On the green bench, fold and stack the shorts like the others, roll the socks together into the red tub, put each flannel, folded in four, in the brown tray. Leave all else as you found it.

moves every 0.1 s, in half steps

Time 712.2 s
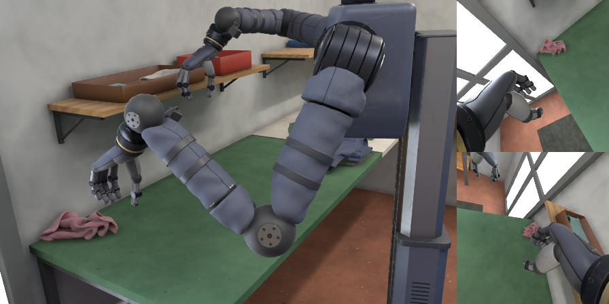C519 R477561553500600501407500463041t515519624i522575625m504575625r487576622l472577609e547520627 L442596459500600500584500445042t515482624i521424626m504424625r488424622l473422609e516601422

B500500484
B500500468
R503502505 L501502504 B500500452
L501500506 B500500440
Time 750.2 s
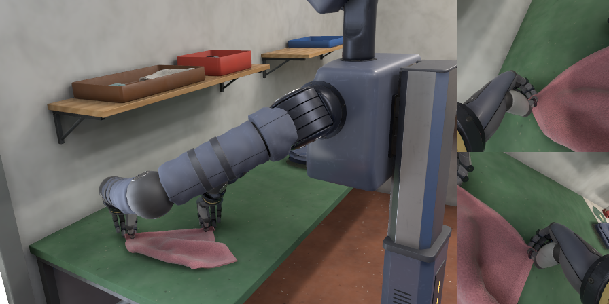C519 R476661540500600500475500597000t517544619i522560624m504559623r487559622l473561609e537600572 L421661534500600500512500401000t515455619i519439624m504441623r488439622l473437609e460591444

R499508494t504528484i498478491m501491497r500497500l500497500 L500510492t505473484i501522492m501508497r500504500l500504500
R500508492 Lt505473483i500523491m501509497r500504500l500504500
R500510492t504528483i495478491m500490496r500498500l500497500 L502512492t504473484m501510497
Rt504528483i494477491m500489496r500498500 Lr500503500l500503500
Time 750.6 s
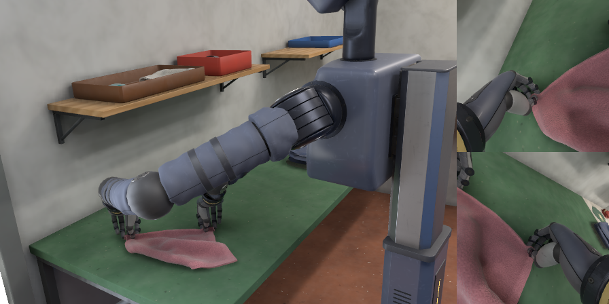C519 R476661539500600501475499597000t517546619i526559624m504559624r487556622l473558609e537600571 L421661533499600501512501401000t517452619i529445623m505442623r488443622l473441610e460591443

R501508494r500498500l500498500 Lt504473484i491517493m500511496
Rt504528483i494477490m501488496r500498500l500498500 L501510496t504473483m500512496r500502500l500502500
Rt505530482i494476489m501488495r500498500l500498500 Li491518492r500502500l500502500
Ri496475489m501488495r500498500l500498500 Lt506473483i494521491r500502500
